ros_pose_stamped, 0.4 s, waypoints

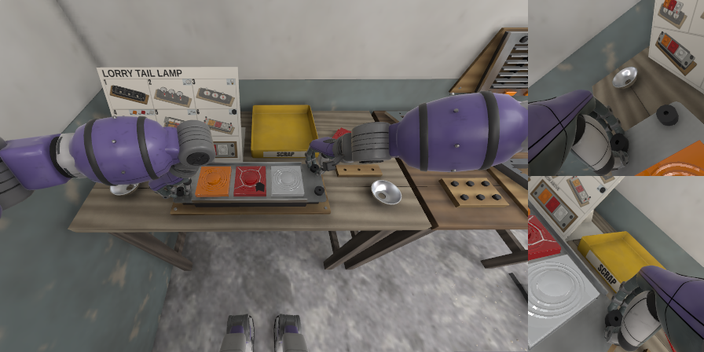R 469 -157 57, 0 0 -100, 94 35 0, 18, tips 15 30 123, 24 63 124, 6 64 124, -10 42 56. L 385 237 56, 0 0 -100, 5 -100 0, 18, tips 15 -29 124, 24 -63 125, 6 -61 124, -10 -43 55. Base. Head 0 54. Camera 113 0 511, 58 0 -81, 0 -100 0
right_pose: {position: {x: 0.4686, y: -0.1569, z: 0.0567}, orientation: {x: -0.571, y: -0.821, z: 0.000, w: 0.000}}
right_gripper: {position: 0.0184}
right_thumb: {thumb_x: 0.0146, thumb_y: 0.0302, thumb_z: 0.1235}
right_index: {index_x: 0.0238, index_y: 0.0634, index_z: 0.1244}
right_middle: {middle_x: 0.0060, middle_y: 0.0638, middle_z: 0.1244}
right_ring: {ring_x: -0.0102, ring_y: 0.0425, ring_z: 0.0563}
left_pose: {position: {x: 0.3849, y: 0.2366, z: 0.0561}, orientation: {x: 1.000, y: 0.023, z: -0.002, w: 0.001}}
left_gripper: {position: 0.0184}
left_thumb: {thumb_x: 0.0147, thumb_y: -0.0289, thumb_z: 0.1240}
left_index: {index_x: 0.0240, index_y: -0.0633, index_z: 0.1250}
left_middle: {middle_x: 0.0057, middle_y: -0.0613, middle_z: 0.1238}
left_ring: {ring_x: -0.0101, ring_y: -0.0429, ring_z: 0.0553}
base: {forward: 0.0000, left: 0.0000, turn_left: 0.000}
head: {pan: -0.001, tilt: 0.948}

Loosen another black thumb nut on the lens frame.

right_pose: {position: {x: 0.4696, y: -0.1549, z: 0.0578}, orientation: {x: -0.582, y: -0.813, z: -0.001, w: 0.001}}
right_gripper: {position: 0.0187}
right_thumb: {thumb_x: 0.0146, thumb_y: 0.0289, thumb_z: 0.1235}
right_index: {index_x: 0.0237, index_y: 0.0645, index_z: 0.1244}
right_middle: {middle_x: 0.0060, middle_y: 0.0648, middle_z: 0.1244}
right_ring: {ring_x: -0.0101, ring_y: 0.0425, ring_z: 0.0562}
left_pose: {position: {x: 0.3861, y: 0.2367, z: 0.0573}, orientation: {x: 1.000, y: 0.009, z: -0.003, w: 0.001}}
left_gripper: {position: 0.0190}
left_thumb: {thumb_x: 0.0147, thumb_y: -0.0275, thumb_z: 0.1242}
left_index: {index_x: 0.0239, index_y: -0.0645, index_z: 0.1250}
left_middle: {middle_x: 0.0062, middle_y: -0.0625, middle_z: 0.1241}
left_ring: {ring_x: -0.0101, ring_y: -0.0429, ring_z: 0.0552}
base: {forward: 0.0001, left: -0.0001, turn_left: 0.000}
head: {pan: -0.001, tilt: 0.946}
